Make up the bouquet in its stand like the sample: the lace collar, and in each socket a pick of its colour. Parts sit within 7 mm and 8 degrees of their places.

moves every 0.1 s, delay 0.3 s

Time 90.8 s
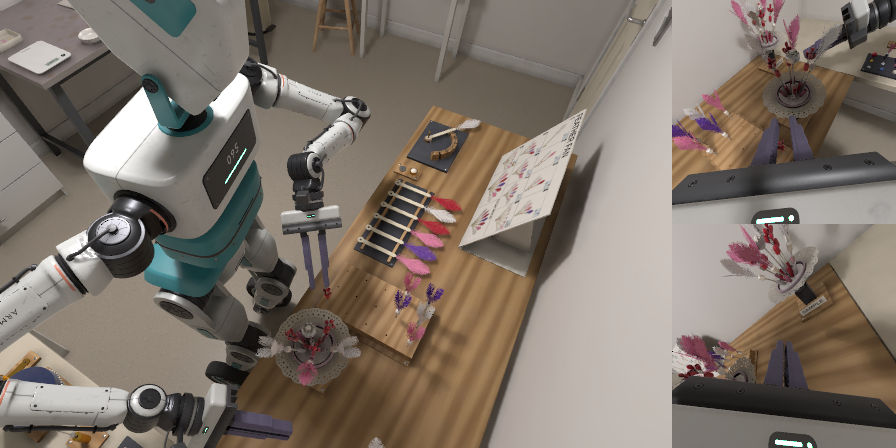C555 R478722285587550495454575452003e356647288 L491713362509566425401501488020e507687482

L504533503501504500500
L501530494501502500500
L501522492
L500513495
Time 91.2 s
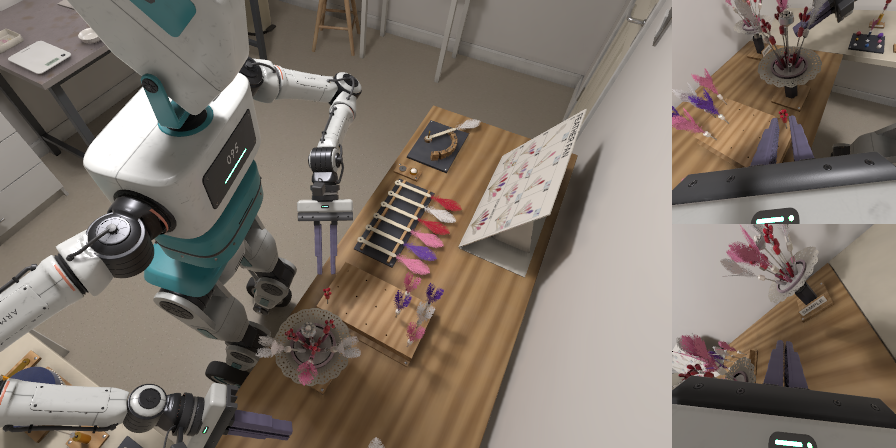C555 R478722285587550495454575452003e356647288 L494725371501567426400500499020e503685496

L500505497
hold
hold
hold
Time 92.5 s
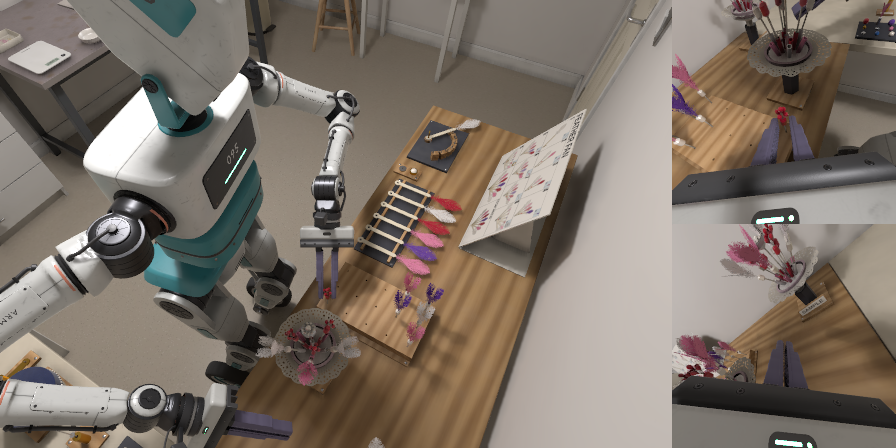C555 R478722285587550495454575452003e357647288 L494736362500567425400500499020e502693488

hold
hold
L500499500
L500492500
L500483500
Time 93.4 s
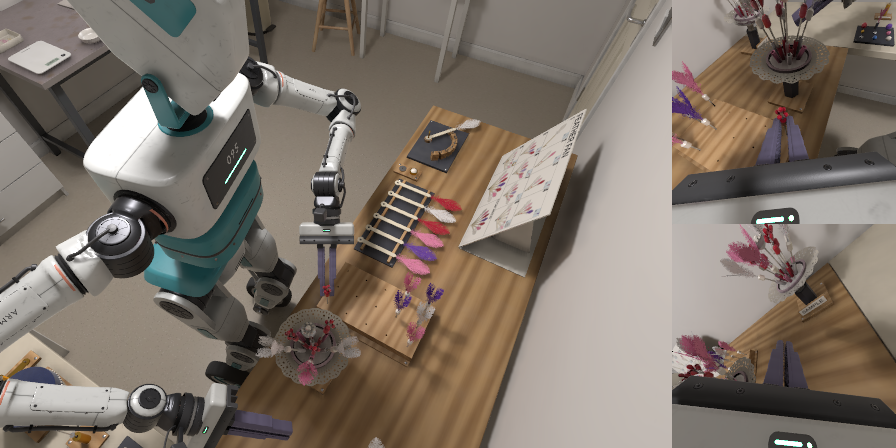C555 R478722285587550495454575452003e357647288 L494729362500567425400500499011e504689487

L496452489494500498500
L491456479491501498500
L486467467489501497500
L483477459488500497500
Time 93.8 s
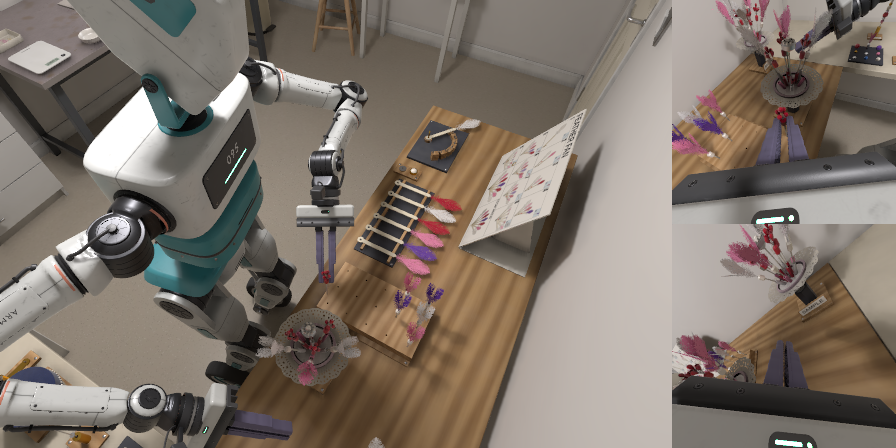C555 R478722285587550495454575452003e357647288 L493709360502562421400502499011e508683485

L485487460489500498500
L489494465492500498500
L494499474496500499500
L498502483498500500500
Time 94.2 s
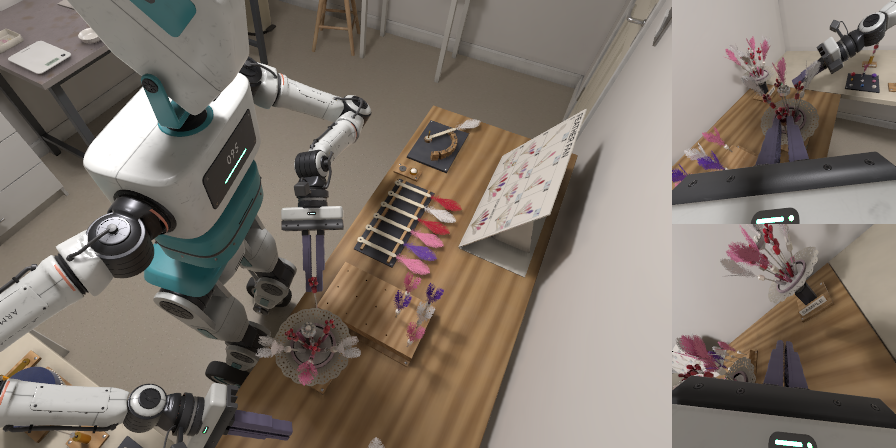C555 R477722285587550495454575452003e357647288 L487698345503548413400505499011e509689471

L500502492
hold
hold
hold
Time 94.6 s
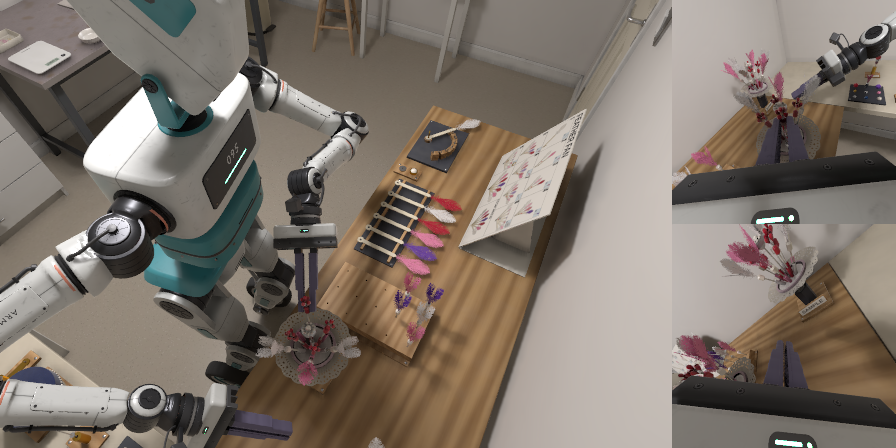C555 R478722285587550495454575452003e357647288 L485698336504545411400506499011e507692464

L501502500
L501504500499500500500
L501505500
L500505499
L500505499
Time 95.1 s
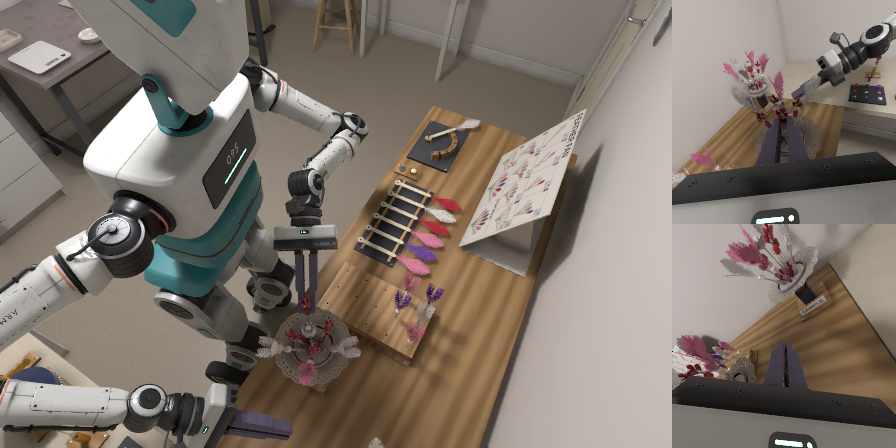C555 R478722285587550495454575452003e357647288 L485699336504544410400506499011e507693464

L500505499
L501505499
L501505499
L501505499
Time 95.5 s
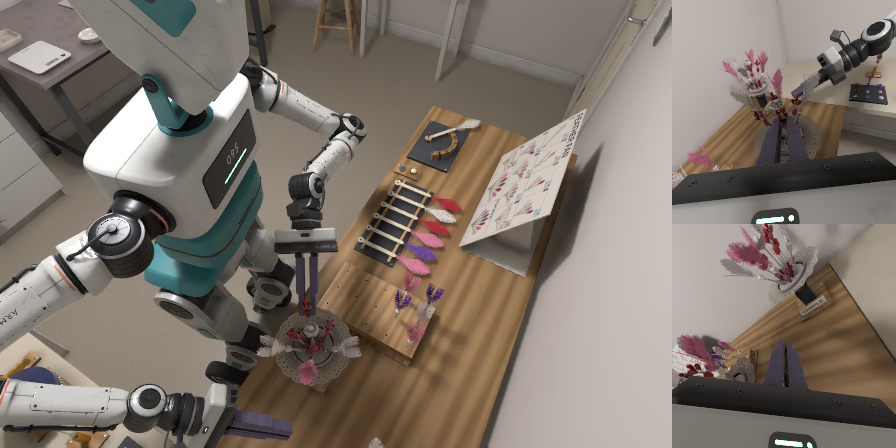C555 R478722285587550495454575452003e357647288 L485701336504544410400506499011e506694465

L501505499
L501505499e501499501
L501505499
L501504499
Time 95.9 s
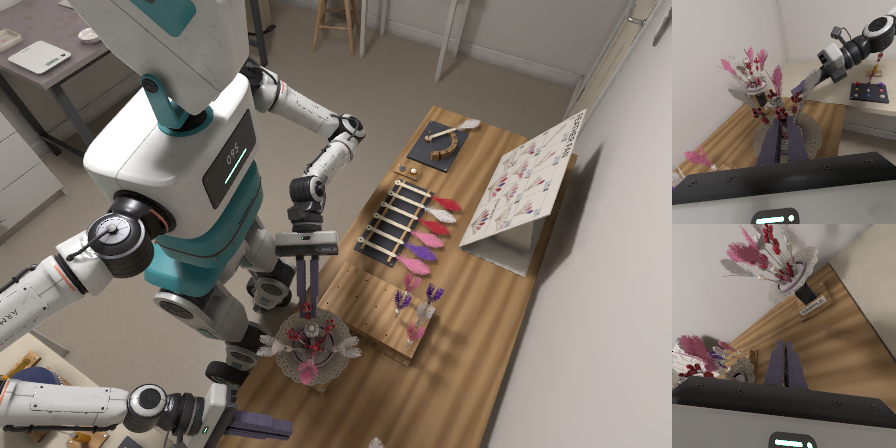C555 R477722285587550495454575452003e357647288 L485703335503544410400506499011e505695465

L500505499
L500505499
L501505499
hold
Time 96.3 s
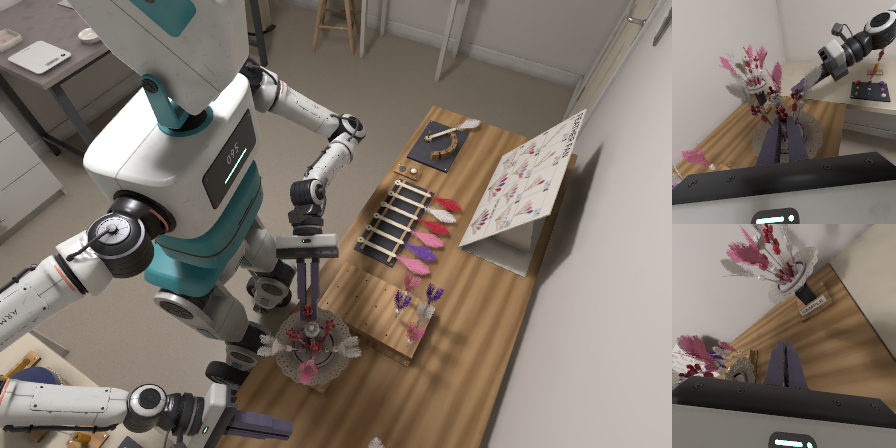C555 R477722285587550495454575452003e357647288 L486705335503544410400506499011e505695465

hold
hold
L500500500500500500500
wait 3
L500500500500500500507
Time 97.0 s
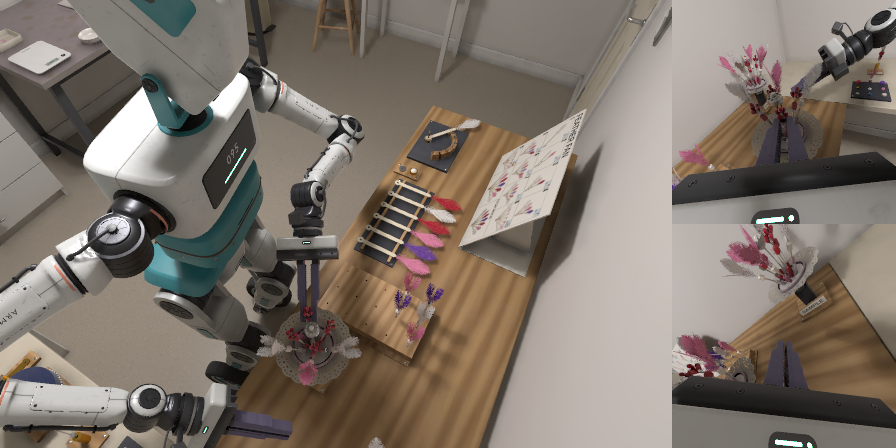C555 R478722285587550495454575452003e357647288 L486706335503543410400506499011e505696465

hold
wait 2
L500499502
L500498508501500500500
L500493518
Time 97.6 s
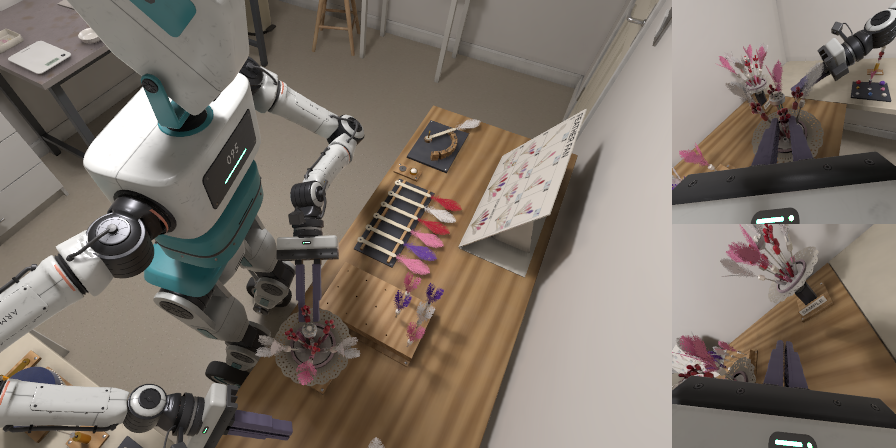C555 R478722285587550495454575452003e357647288 L486706335503543410400506499018e505696465

L499486530
L502484538
L512489539
L524497535501501500500
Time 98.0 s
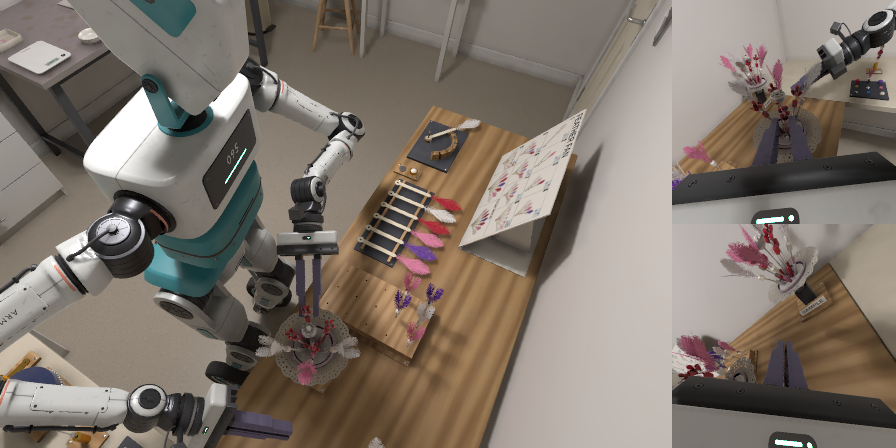C555 R478722285587550495454575452003e356647288 L486704340503544410400506499018e505694472

L536507529502502500500
L544513524503502501500
L547516523503502501500
L546518522503502501500
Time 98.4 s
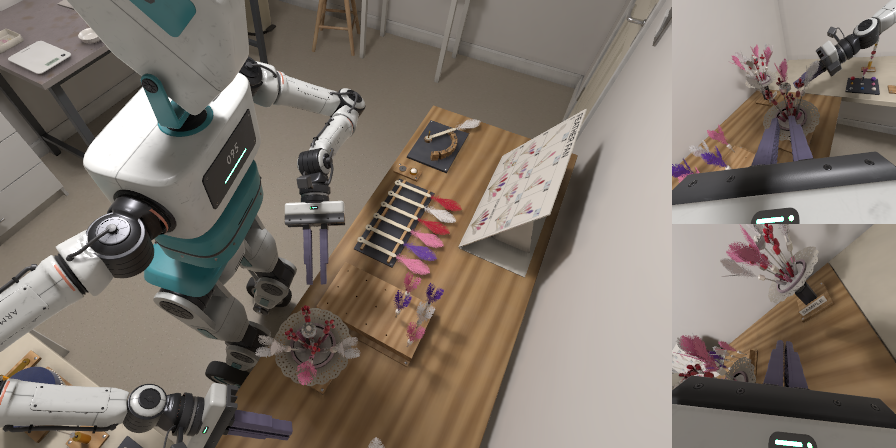C555 R478722285587550495454575452003e356647288 L493700356503545411400507500018e506684491

L546521521503502501500
L546523519504503501500
L544526518504503502500
L542527517504504502500
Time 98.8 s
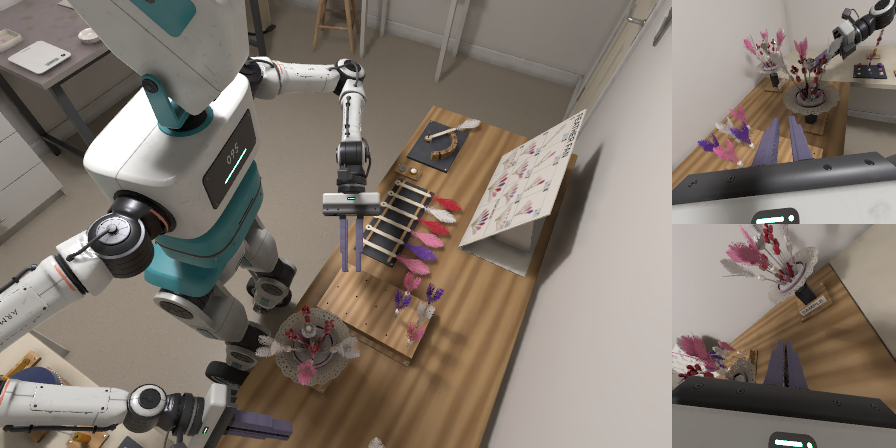C555 R477722285587550495454575452003e356647288 L513708366499549413400505503018e505673500

L541530516505504501500
L538530511505503501500
L530530501504502501500
L521527493503502500500
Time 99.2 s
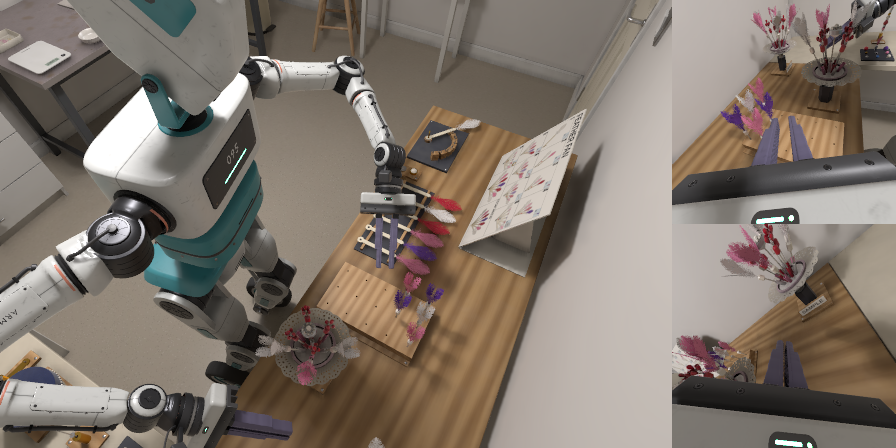C555 R477722285587550495454575452003e357647288 L533719374493554416400502509018e506676498

L510520488
L502512489
L500505495
L501501499500499500500
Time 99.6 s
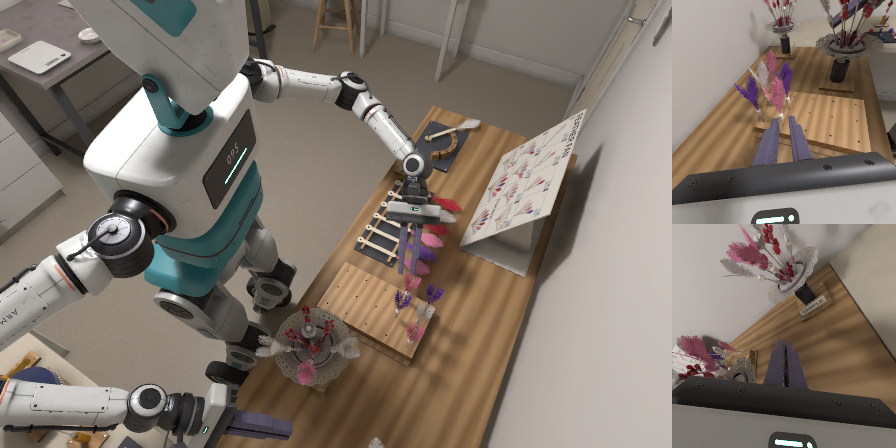C555 R478722285587550495454575452003e357647288 L544731374489557419401500513018e508682488

hold
hold
L499502496
L499505492e502500494
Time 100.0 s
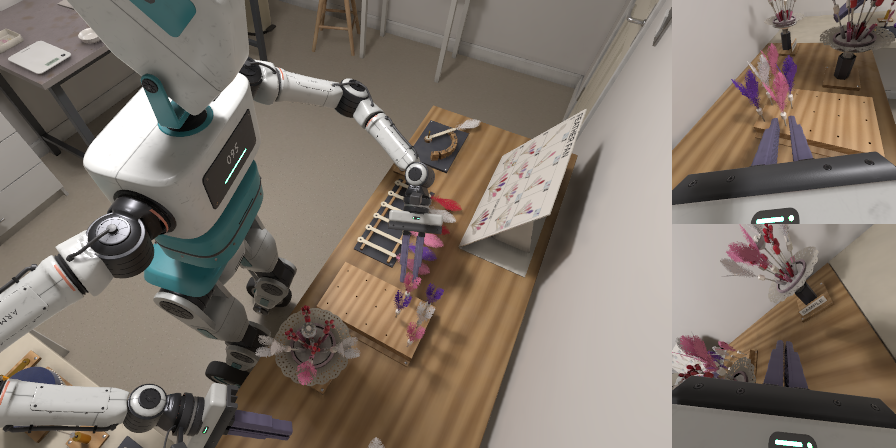C555 R478722285587550495454575452003e357647288 L545734372490558419401500512018e508682487

L499508488e503502489
L499509487e502504488
L498509489e501505490
L499506492e500504493
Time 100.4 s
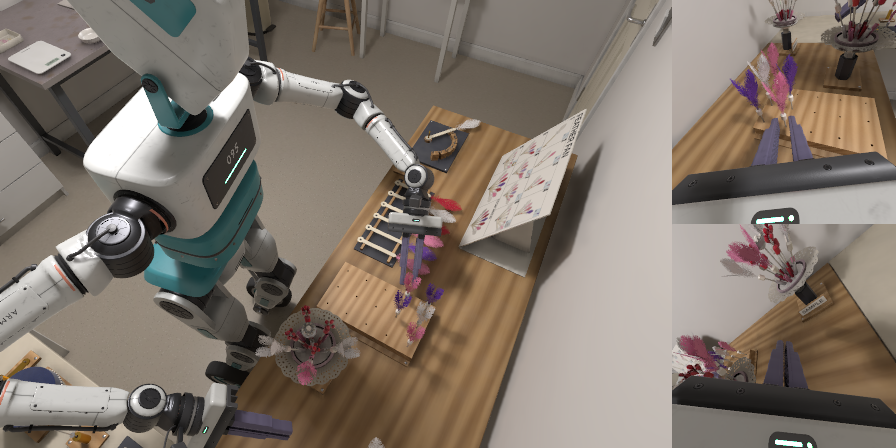C555 R478722285587550495454575452003e357647288 L544735369490558419401500512018e509683484

L500503496e500502496
L500501499499500500500e500500499
L500500500e500500501
L500500500500500500491
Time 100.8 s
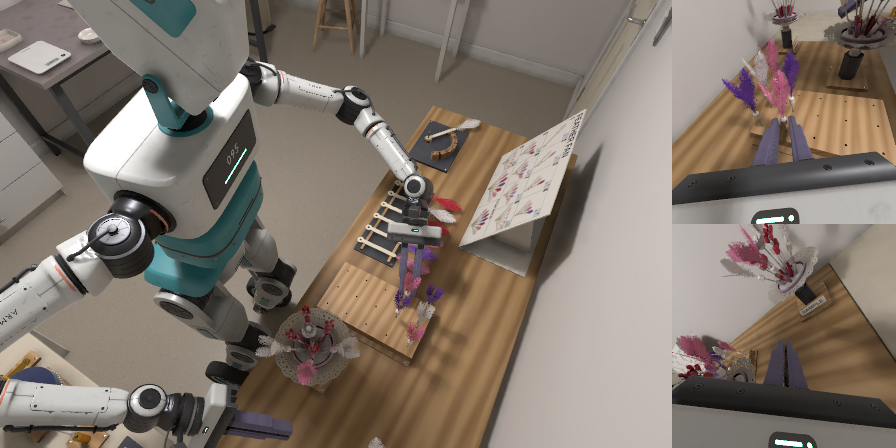C555 R478722285587550495454575452003e357647288 L544738365490558419401500512018e509684481

hold
hold
hold
L500498500
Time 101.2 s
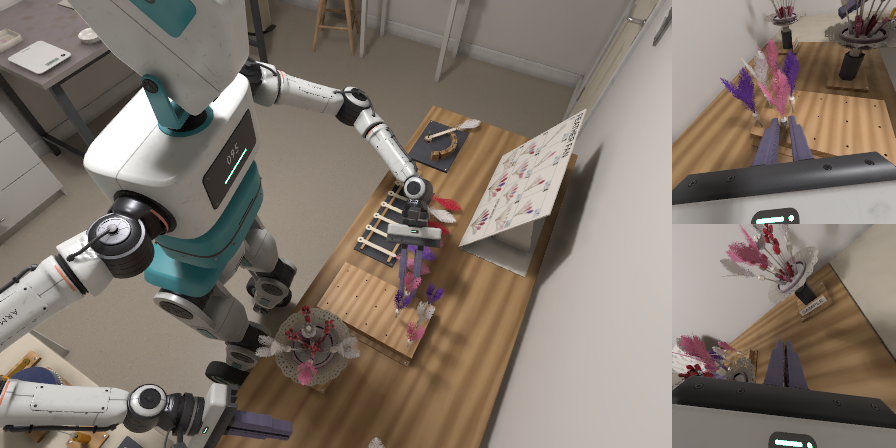C555 R478722285587550495454575452003e357647288 L544738365490557419401500512018e509685481

L500491501500500500497
L501481501
L500469500499500498500
L499461499498500496500
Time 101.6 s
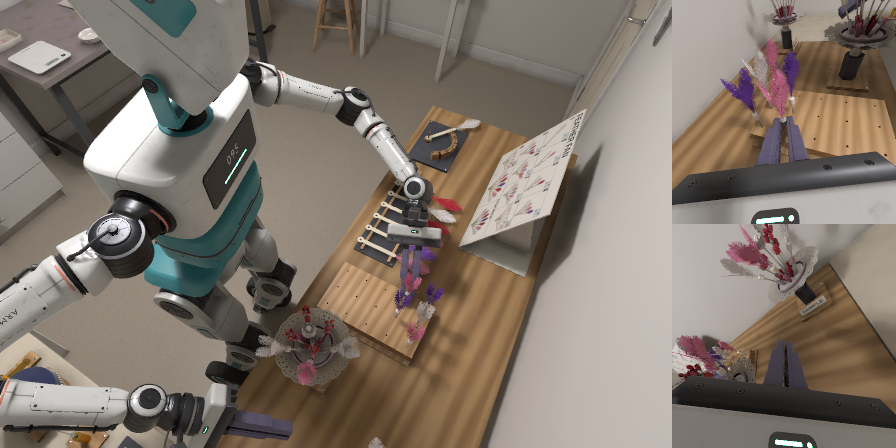C555 R478722285587550495454575452003e357647288 L544738365490557419401500513011e509684481

L495458499496501494500
L487460497495501493500e500484516
L473469492495501493500e499485516
L460478488495501492500
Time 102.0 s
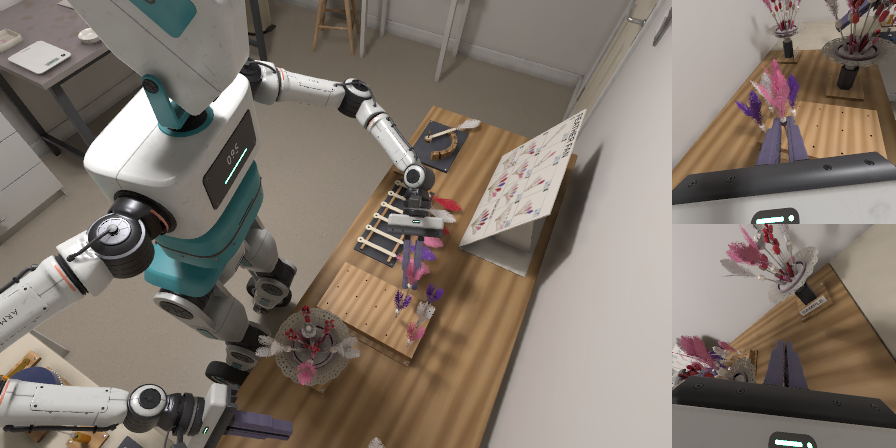C555 R478722285587550495454575452003e356647288 L543723365492556417401505512011e510678486

L452486487495501493500
L449489487496501494500
L448491487496501494500
L448491486496502494500
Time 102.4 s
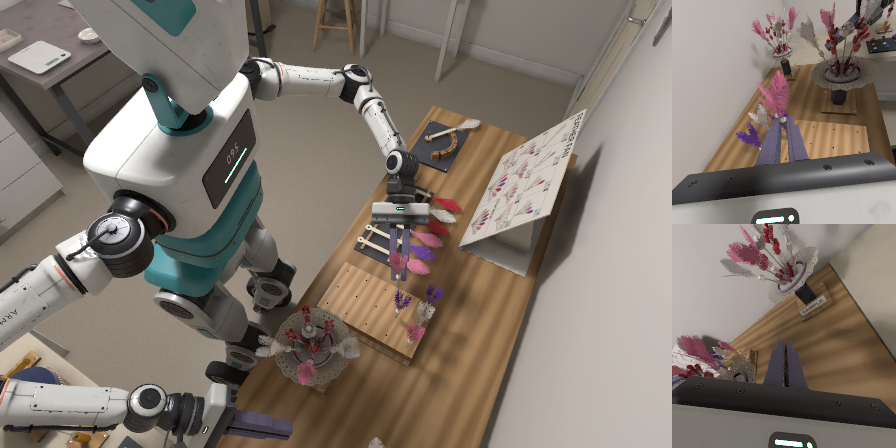C555 R478722285587550495454575452003e357647288 L530711361498550414402517513011e510672492

L449492486496502495500
L450491486496501494500
L450491486495500494500
L451490486495500494500
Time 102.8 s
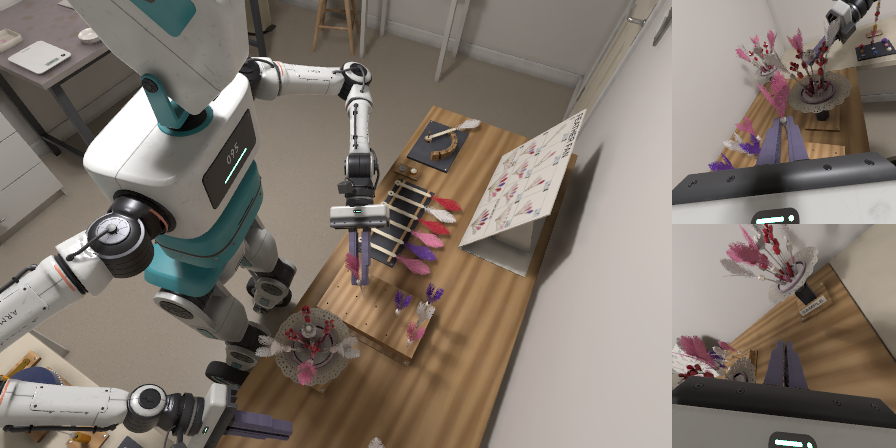C555 R478722285587550495454575452003e357647288 L507707355500545411405527514011e509678490

L454491485496501494500
L459493483497501494500
L470496476498500496500
L483499471498500498500
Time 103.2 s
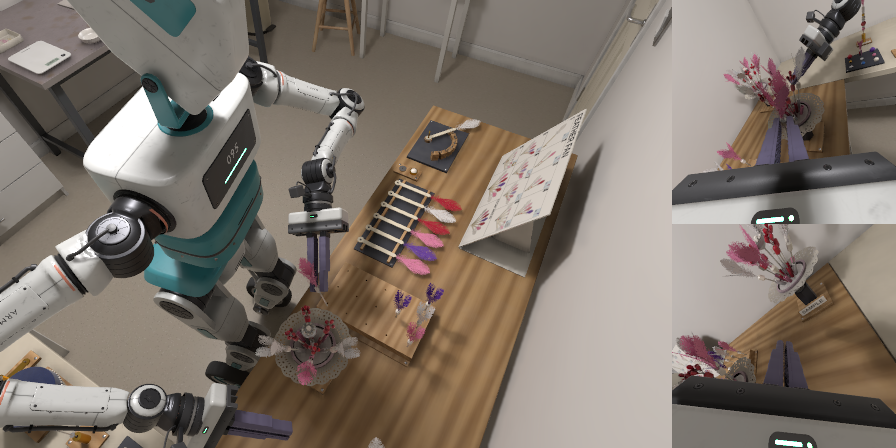C555 R478722285587550495454575452003e357647288 L488704350503540408407535512011e504691483

L493501474
L497502482
L499501491
hold
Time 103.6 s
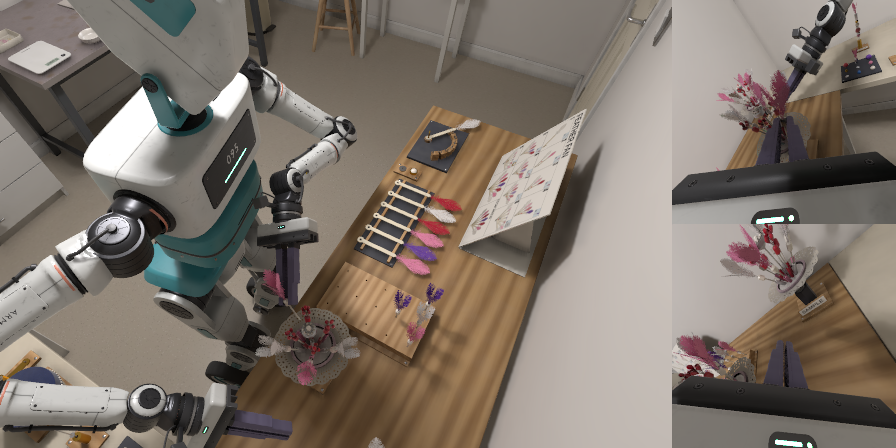C555 R477722285587550495454575452003e357647288 L474702339505536407409541511011e499702465

hold
L501500500
L501502500
L502504500
L502505500
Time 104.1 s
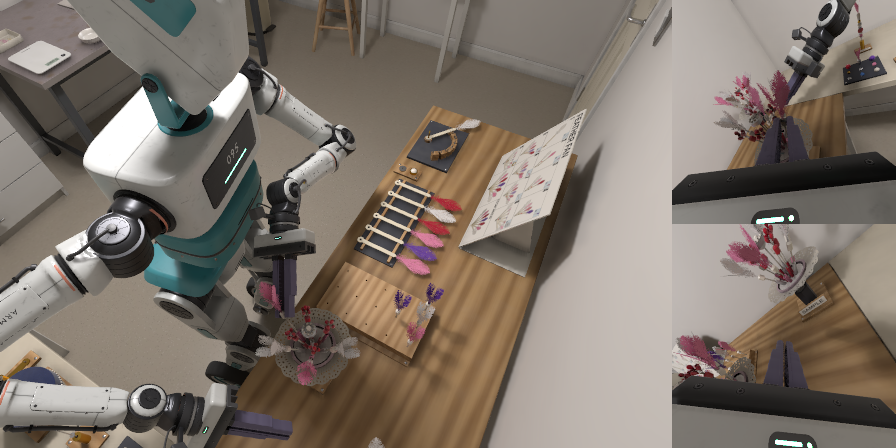C555 R478722285587550495454575452003e357647288 L473702335505536407410541511011e499702463

L502505499
L502504499
L502504499
L502505499
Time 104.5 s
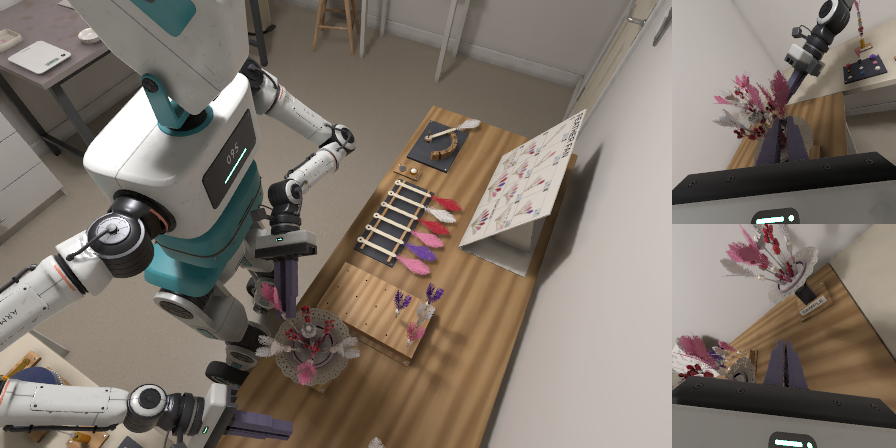C555 R478722285587550495454575452003e357647288 L474703335505536407410541511011e499703464

L502505499
L502505499
L502505499
L502505499
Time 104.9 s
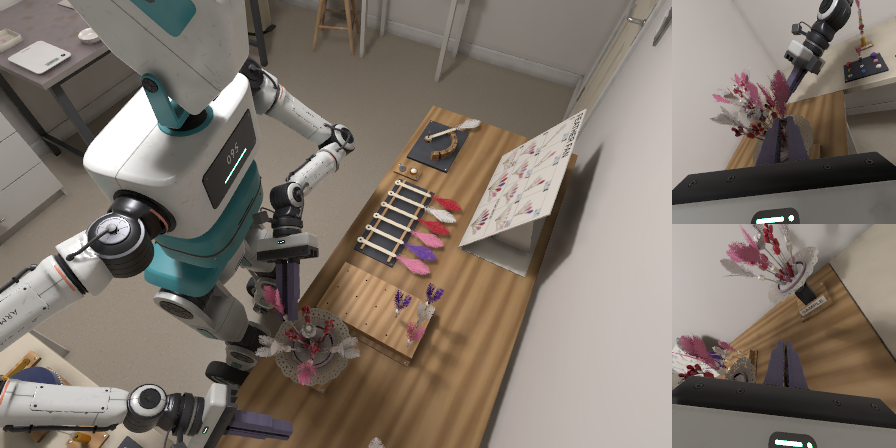C555 R478722285587550495454575452003e357647288 L475705334505536407410541511011e498703464

L502504499
L502504499
L502504499
L501503499
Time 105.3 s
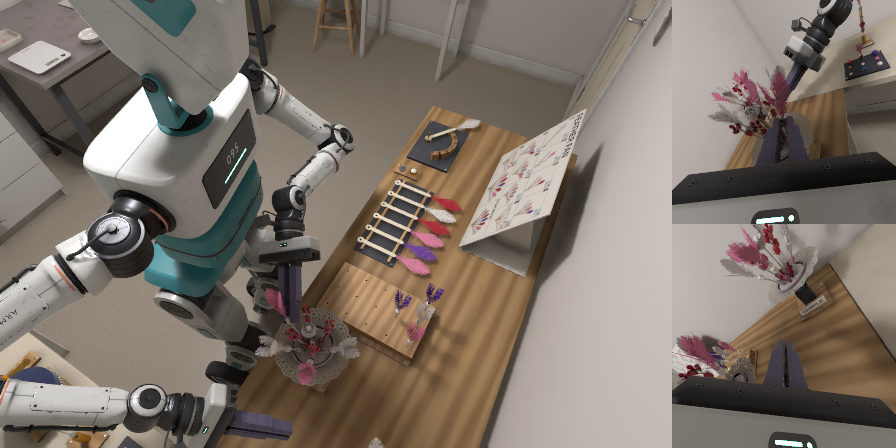C555 R478722285587550495454575452003e357647288 L476707334505536407410541511011e498704465

hold
hold
hold
L500500500500500500507
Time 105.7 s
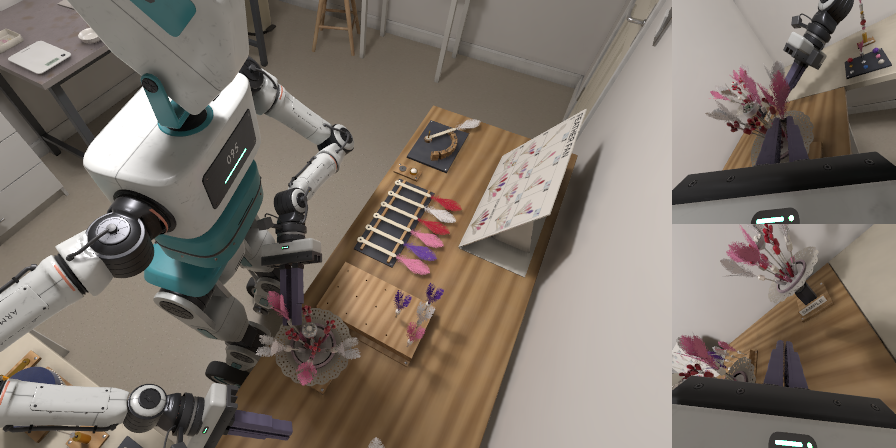C555 R478722285587550495454575452003e357647288 L477709334505536407410541511011e498704465

hold
hold
hold
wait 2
L500499504
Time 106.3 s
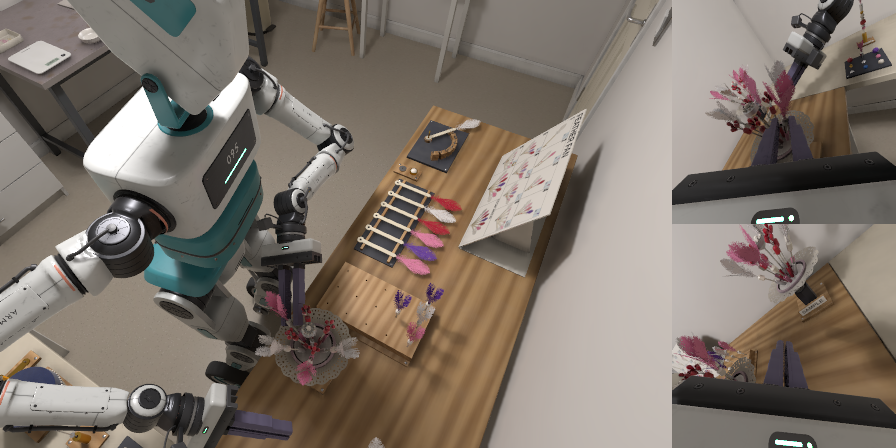C555 R478722285587550495454575452003e357647288 L477709334505536407410541511018e498704465

L499496510
L500494516500499501500
L502494518500498501500
L507496514500495502500
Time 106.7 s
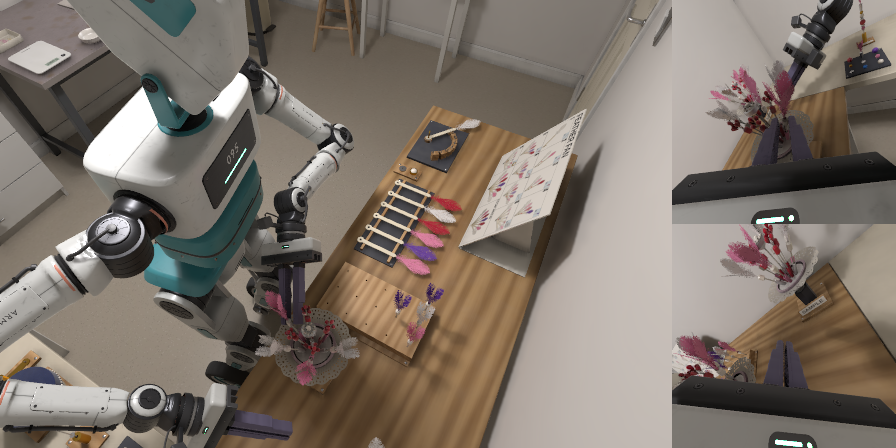C555 R478722285587550495454575452003e357647288 L476708336505536407410541511018e498704467

L514499508501491504500
L519503503502487506500e493508495
L522505500502485507500e491511490
L524505499502484508500
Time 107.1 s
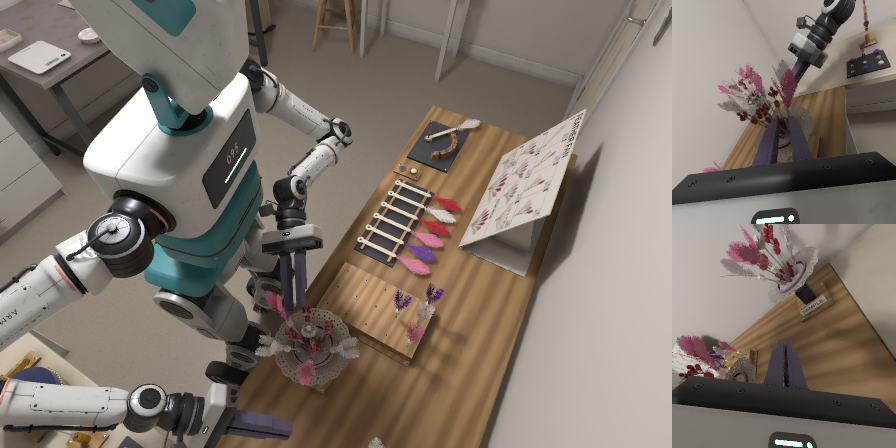C555 R478722285587550495454575452003e357647288 L480707342511537408407538504018e496705472

L524505500502483508500
L524505500502483507500
L524506500502484507500
L524507499502484508500
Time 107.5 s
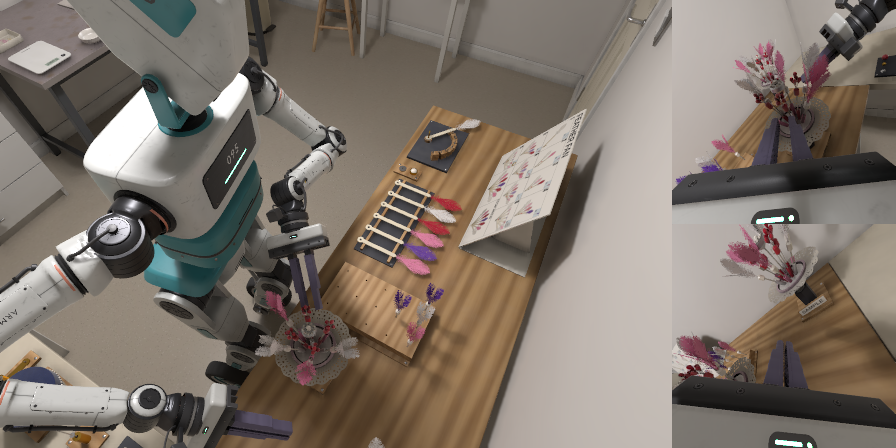C555 R478722285587550495454575452003e357647288 L490709342527542413405527483018e492710466

L525508499502484508500
L525508499503483507500
L524509498503483507500
L525510498502484507500
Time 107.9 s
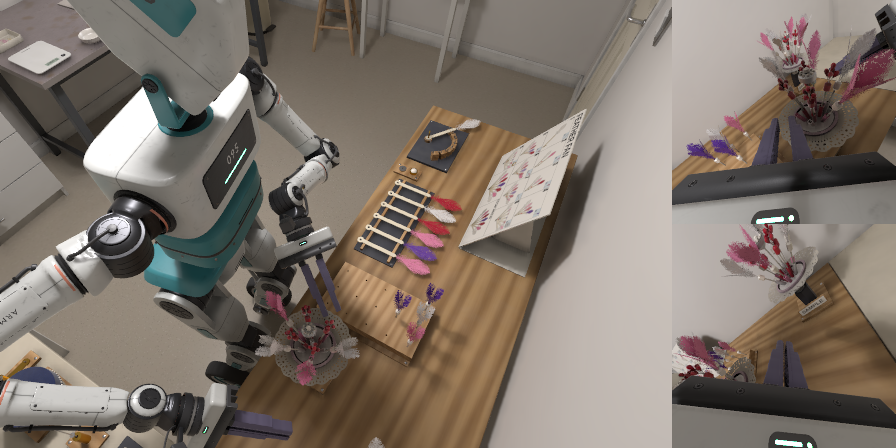C555 R477722285587550495454575452003e357647288 L501712341542548423410517461018e487713458

L525512498502484507500
L525513498502484507500e496497478
L525513498502484507500
L526513498502483507500
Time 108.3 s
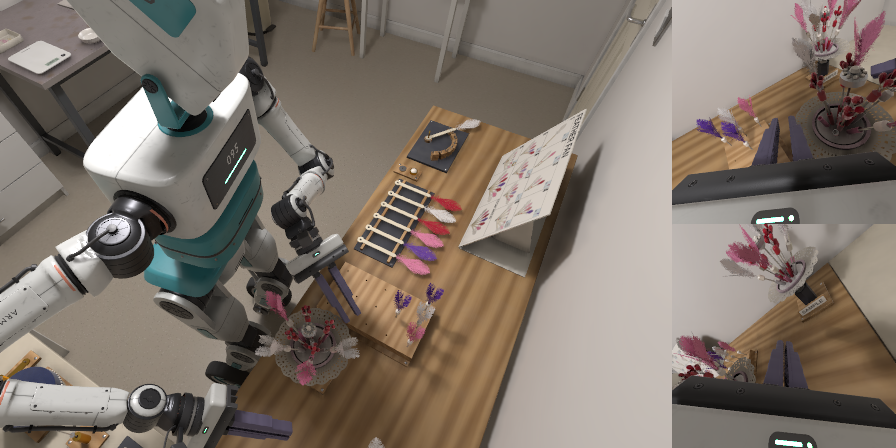C555 R478722285587550495454575452003e357647288 L512716341554556437421509440018e484714448

L525514497502483508500
L525515497502484508500
L525515497502484507500
L524515497502485507500
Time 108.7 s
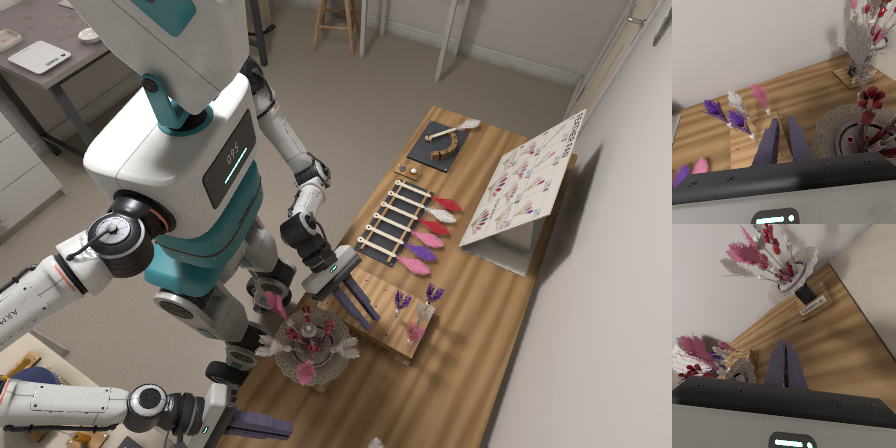C555 R478722285587550495454575452003e357647288 L523722339561565454438503422018e482712438

L523513497502487506500
L519512497501490504500
L514511497500494502500
L509508498500497501500
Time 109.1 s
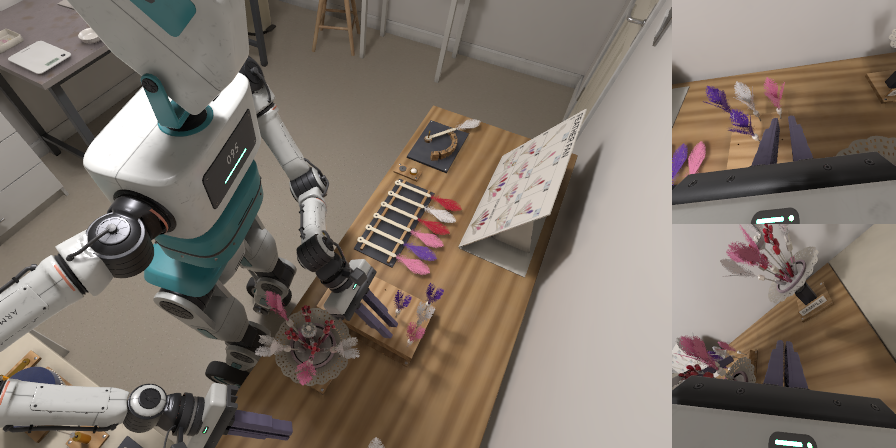C555 R478722285587550495454575452003e357647288 L532728338562572469455500411018e481709429

hold
hold
hold
hold
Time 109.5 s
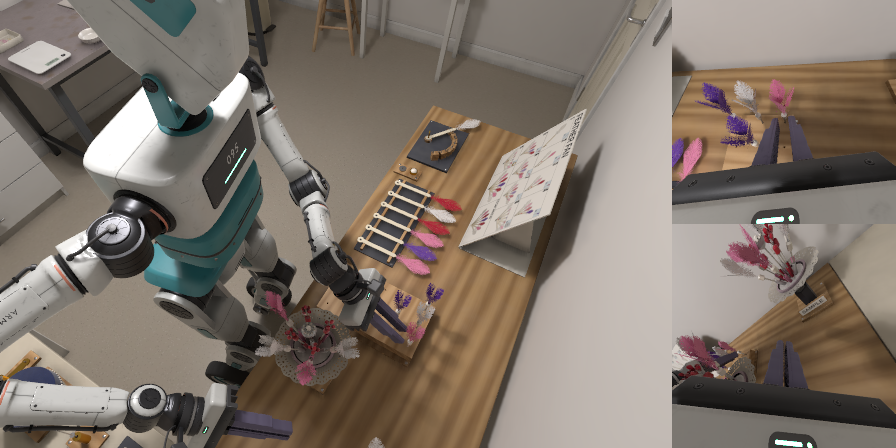C555 R478722285587550495454575452003e357647288 L538733337562575475462500407018e481706424

L503504499e506497501
L506508497e509495502
L509510496e511493501
L510512496e512492501
